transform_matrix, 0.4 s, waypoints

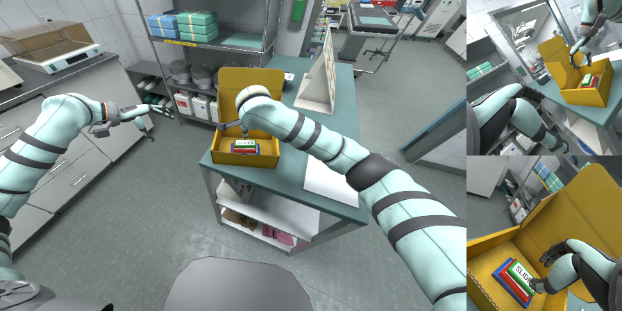R 545 21 979, 8 0 -100, 99 11 7, 33, tips 13 17 104, 18 63 105, 3 63 105. L 507 291 1009, 14 -42 -90, -79 50 -36, 81, tips 13 8 104, 18 -88 105, 3 -88 106. Base. Camera 150 11 1344, 62 8 -78, 11 -99 -1
right matrix: -0.106 0.991 0.075 0.545 0.994 0.107 -0.004 0.021 -0.012 0.074 -0.997 0.979; gripper: 0.033; thumb: 0.013 0.017 0.104; index: 0.018 0.063 0.105; middle: 0.003 0.063 0.105
left matrix: -0.603 -0.786 0.136 0.507 -0.753 0.504 -0.424 0.291 0.264 -0.358 -0.896 1.009; gripper: 0.081; thumb: 0.013 0.008 0.104; index: 0.018 -0.088 0.105; middle: 0.003 -0.088 0.106
base: 0.000 0.000 0.000

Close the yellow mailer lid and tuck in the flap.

right matrix: -0.168 0.927 0.335 0.542 0.949 0.060 0.311 0.057 0.268 0.370 -0.890 1.071; gripper: 0.034; thumb: 0.013 0.016 0.104
left matrix: -0.514 -0.827 -0.226 0.572 -0.615 0.540 -0.575 0.239 0.597 -0.156 -0.787 1.007; thumb: 0.013 0.011 0.103; index: 0.018 -0.089 0.104; middle: 0.003 -0.089 0.105
